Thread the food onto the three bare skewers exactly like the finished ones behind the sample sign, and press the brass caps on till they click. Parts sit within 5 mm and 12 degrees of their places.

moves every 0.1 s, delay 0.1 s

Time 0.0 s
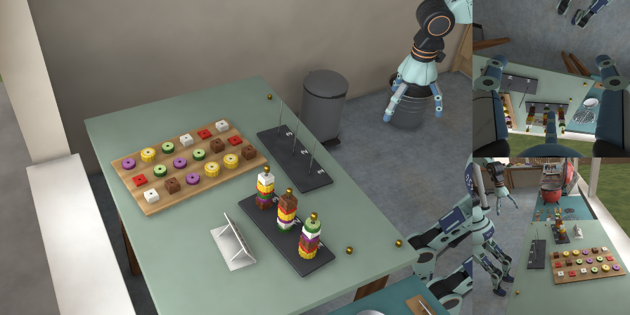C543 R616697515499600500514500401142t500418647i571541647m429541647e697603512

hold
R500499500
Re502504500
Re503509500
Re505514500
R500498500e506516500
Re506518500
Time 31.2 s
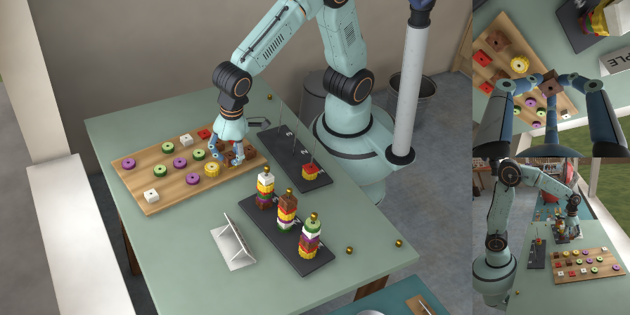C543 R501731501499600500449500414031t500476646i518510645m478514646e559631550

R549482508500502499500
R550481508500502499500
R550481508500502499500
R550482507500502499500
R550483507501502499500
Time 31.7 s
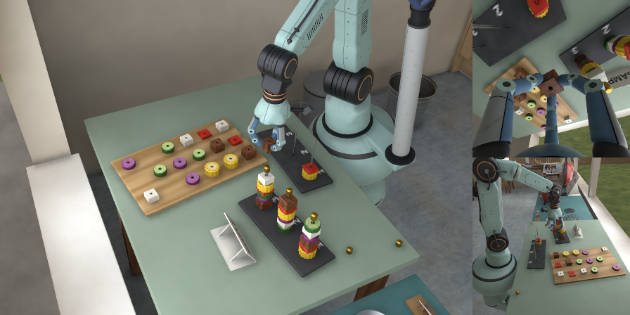C543 R525723505499600499446499416031t500476646i518510645m478514646e577625566

R549484508501502499500
R548487508500502499500
R545490507500502498500
R535494505
R523497503500501499500
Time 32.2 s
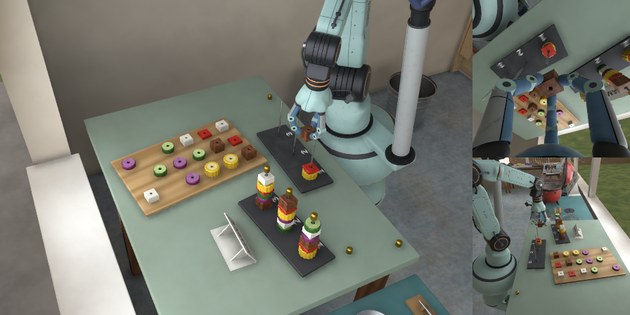C543 R554715509499600500443499418031t500476646i518510645m478514646e584625584

R511499501
Rt500508497i495496498m509492496
hold
R500500500
hold
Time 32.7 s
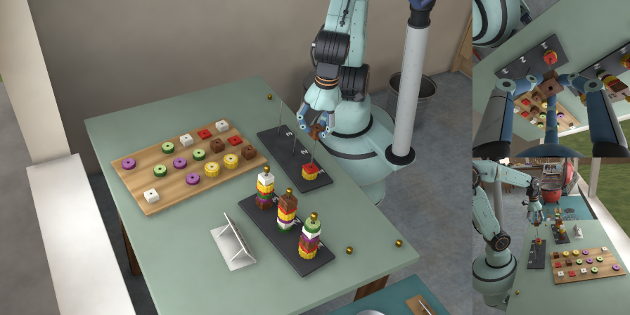C543 R558715509500600500442500418031t500476647i518510645m478514646e583626588

hold
hold
R500503500502502499500
R501507501503504499500
R501510500502503500500
R500511500
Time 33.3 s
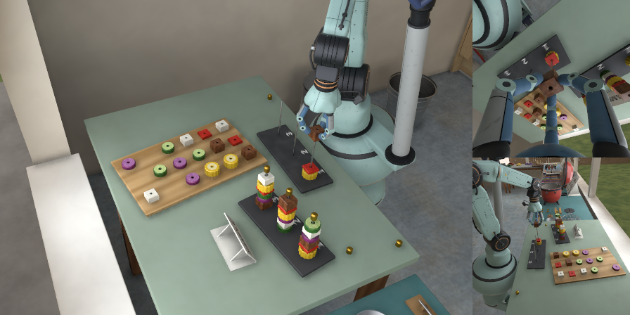C543 R558717510501600502440502420031t500476647i518510645m478514646e583625586

R500511501
R500513501
R500524500
R501536500
R501541500t500509497i494496498m509491496
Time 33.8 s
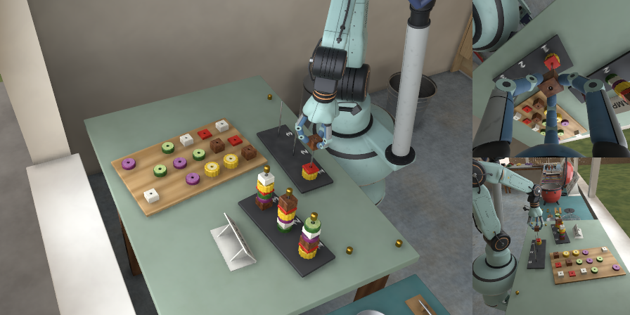C543 R558725510501600503439502421031t500476647i518510645m478514646e582625583

R500541501i492495497m511490495
R500533501t500511496i491494496m512489494
R501523500t500512495m513489493
R501512500
hold
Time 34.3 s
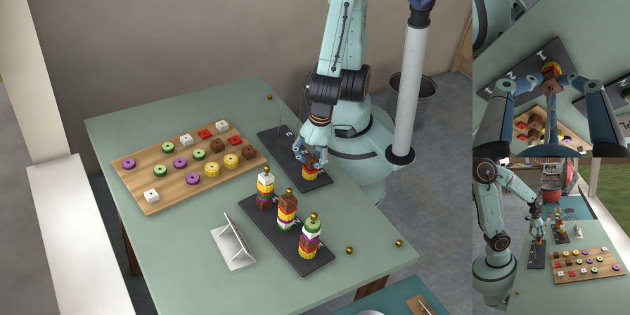C543 R558744510501600503439503421031t500477646i517511645m478513646e577625571

R500500501
Rt500510496i493495496m512490494
Rt500511496i491494496m513489494
Rt500509497i493495497m511490495
Rt500508497i495496498m509491496
hold
Rt500506498i496497498m508493497
Rt500502499i498499499m503498499
R501499500t500499500i501500500m499500500
Rt500497500i503501500m497501500
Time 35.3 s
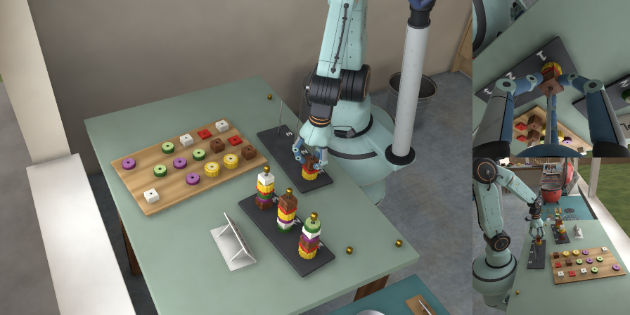C543 R558745510500600503439502421033t500476647i518511646m477514647e577625570

R500498500t500495500i504502500m496502500
R500492500t500483499i515509500m487507499
R497485500t500486500i514508501
R486481501t500491500m493504500
R472482501m498500500
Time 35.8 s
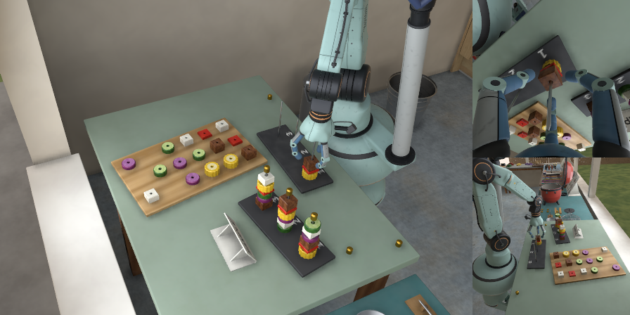C543 R558741510500600502439502421058t500462646i529517646m467520647e578624573

R459491502m501499500
R451501503
R448506503500499500500i501500500
R447507503
R448507503
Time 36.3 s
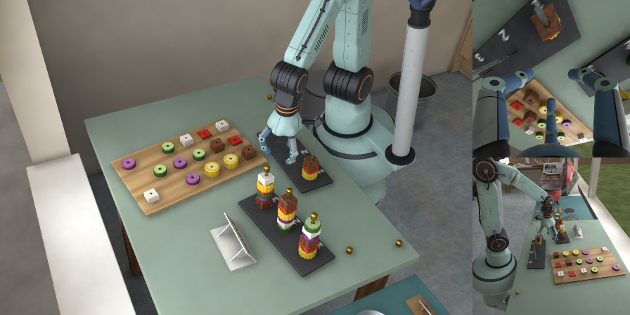C543 R533737512502600502440503420064t500460647i534520647m465520646e577625567

R448507503
R447507503
R447508503500499501500
R446508503
R446507503
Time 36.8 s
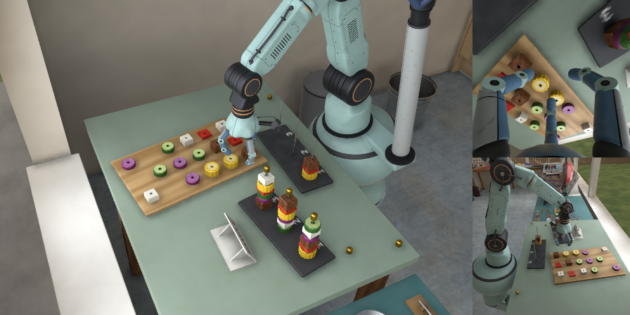C543 R504741514502600502441503420064t500460647i534520647m465520646e563629555

R447507503499500502500
R447507503
R447507503500499501500
R447508502500499501500
R446508502
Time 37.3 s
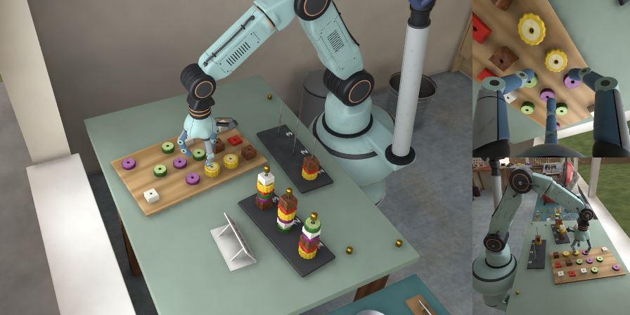C543 R475744516501600501441502419064t500460647i534520647m465520646e545638548

R447507503
R448507503
R447508502499499501500
R446508503
R447508503
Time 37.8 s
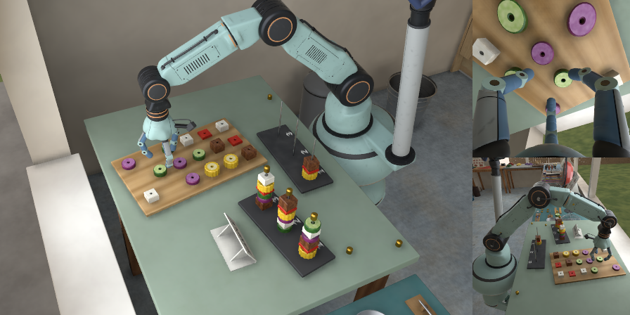C543 R447748518501600500442501418064t500460647i534520647m465520646e525654544

R448507502
R450507502
R462506502
R477504501
R489502500
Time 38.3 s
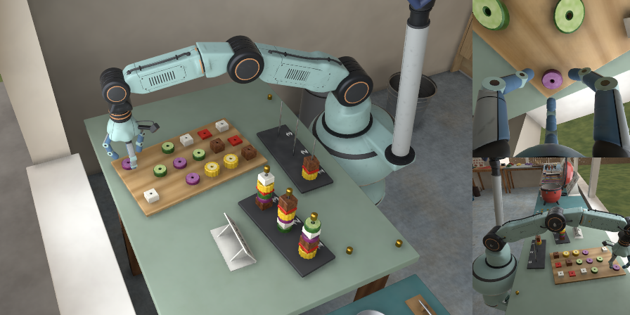C543 R424750519501600500442501418064t500460647i534520647m465520646e506683543

hold
hold
hold
hold
R502510499t500512500i490494500m510494500
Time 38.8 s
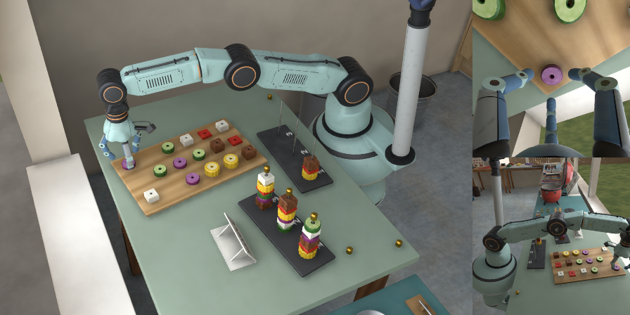C543 R421751519500600500442500418064t500460647i534520647m465520646e504689543

R503518498
R502515499t500512500i489494500m510494500
R501507500m509495500
R500503500t500505500i495498500m504498500
Rt500501500i499499500m501500500
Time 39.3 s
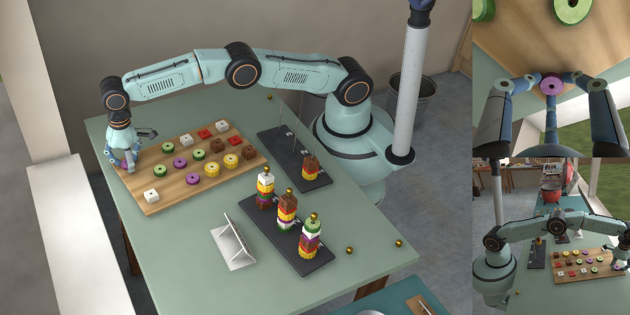C543 R422756519500600500442500418039t500473647i524514647m476514647e505688543

Rt500505498i494496498m505497498
Rt500509496i489493495m511494495
Rt500512495i485491493m514492494
hold
R500498500t500510496
R502495500i487492494
R508493500
R518493499
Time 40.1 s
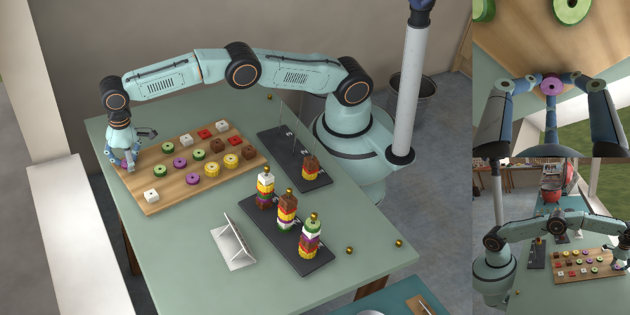C543 R422756519500600500442500418035t500475646i522513646m477513646e505687543

R533489498
R545486498
R552484497
R553484498
R554484498
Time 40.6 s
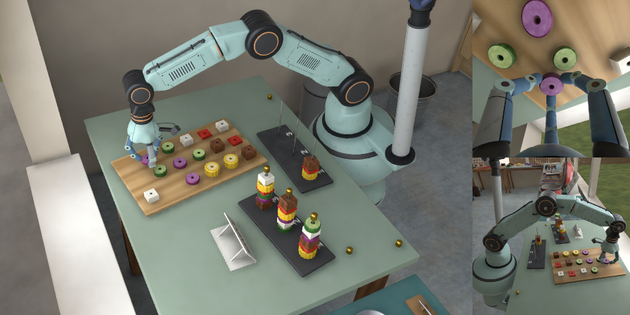C543 R438751518500600500442500418035t500475646i522513646m477513646e519661544

R554484497
R554484497
R553484497
R554483497
R553484498
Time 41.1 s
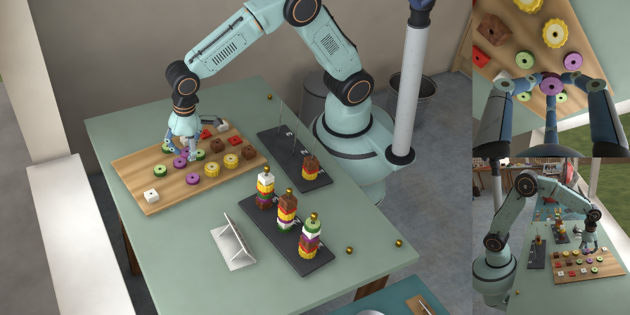C543 R470741516499600500442499418035t500475646i522513646m477513646e541640548

R553484497
R553484497
R554484497
R554484497500499499500
R553484497
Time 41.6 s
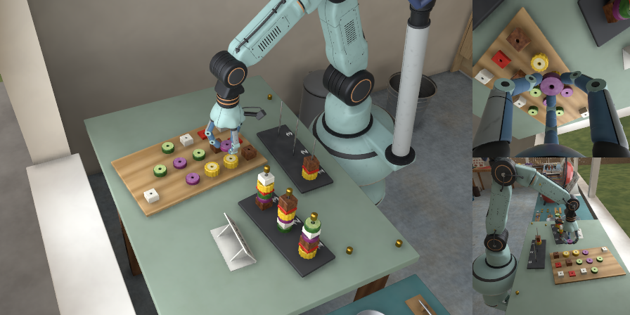C543 R496734514499600500442499418035t500475646i522513646m477513646e563629556

R553483497
R552484497
R553484496
R553484496
R554485497
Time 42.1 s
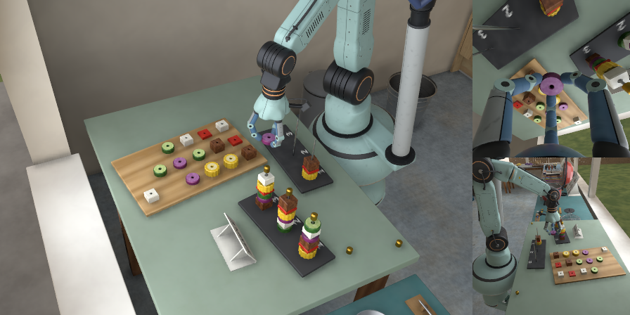C543 R528725512499600500443499418035t500475646i522513646m477513646e581624570

R553487497
R549489497
R537493497
R524496498
R512498498
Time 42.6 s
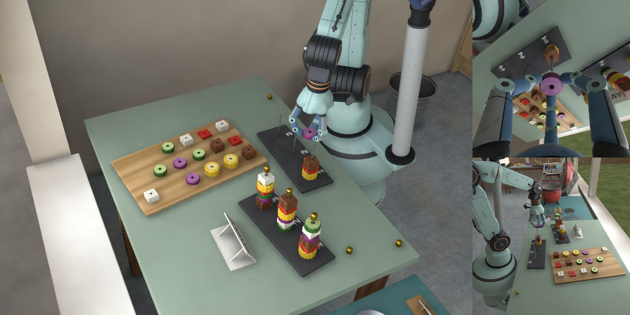C543 R555719511499600500443499418035t500475646i522513646m477513646e585625587

hold
hold
hold
hold
R501503499
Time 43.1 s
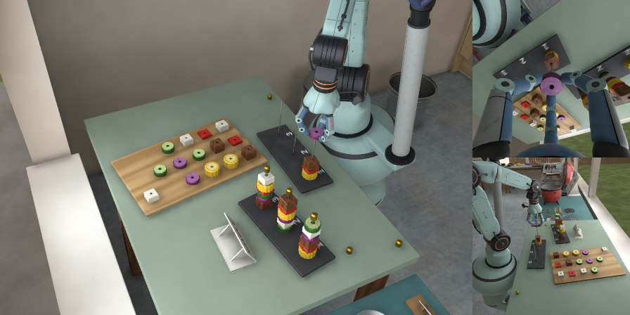C543 R558718510500600500443500418035t500475646i522513646m477513646e584626588

R501507499
R500510499
R500511500
R500512500
R500516500
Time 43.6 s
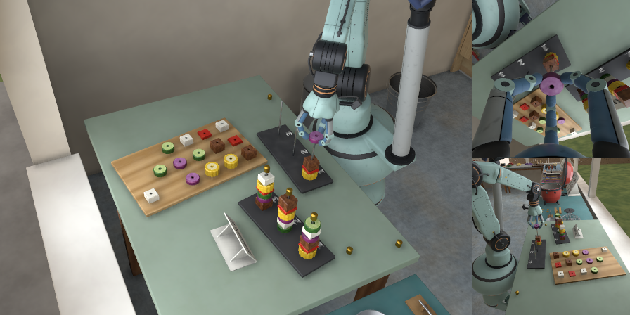C543 R558722510501600500443500418035t500475646i522513646m477513646e583625586

R500527500i487493495m514493494
R501537500
R501535500
R500526500
R500514500
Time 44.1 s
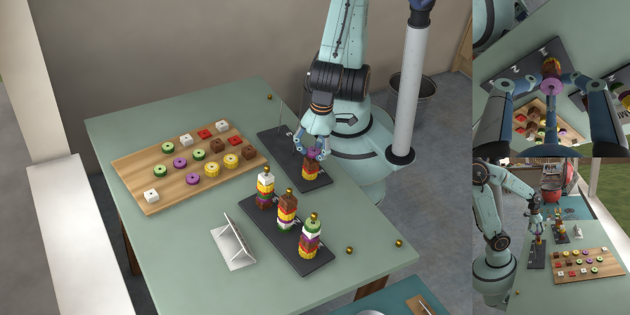C543 R558735510501600500443500418035t500475646i521513646m477513646e580624577

hold
R501500500
hold
hold
R500499500t500507498i491494496m511495496
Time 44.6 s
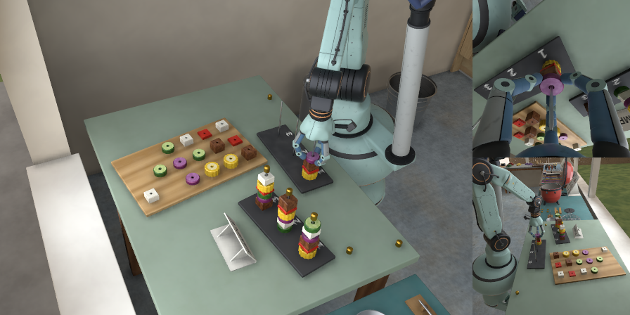C543 R558741510500600500443500418035t500475646i521513646m477513646e579624575

Rt500502499i497498499m504498499
Rt500499500i501501500m499500500
R500498500t500497500i502502500m497502500
R499491499t500495500i504502500m496502500
R496484499t500488500i511506500m490506500
